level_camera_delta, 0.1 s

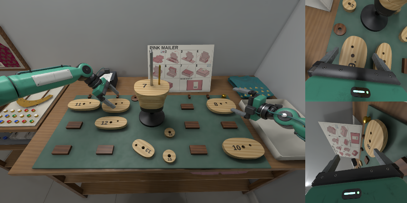R 418 471 496, -46 32 83, 17 95 -27, 110. L -212 513 550, 57 82 -1, 4 -4 -100, 110. Base. Head 0 44. Camera 1397, 0 70 72, 100 0 0

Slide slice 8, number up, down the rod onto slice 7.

R525510504498507501501 L500500500 B500500500 E501500
